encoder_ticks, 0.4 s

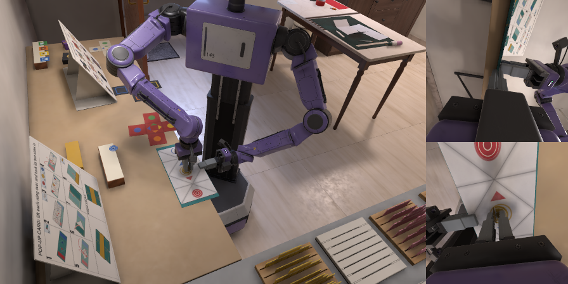R joints 78 23 68 97 53 77 18, 419 -38 822, 0 1 -100, 65 -76 -1, 13. L joints 38 36 67 90 -115 64 37, 380 6 801, 66 -75 0, 0 0 100, 1. Torso joints 829. Base. Camera 1204 221 1726, -72 -16 -68, -29 95 8
2935,2304,2823,3154,2647,2925,2248,13,2484,2460,2815,3078,741,2772,2472,1,829,0,0,2048

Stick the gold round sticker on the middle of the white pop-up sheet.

2937,2299,2821,3156,2641,2929,2256,13,2484,2460,2815,3077,740,2772,2473,0,829,0,0,2048
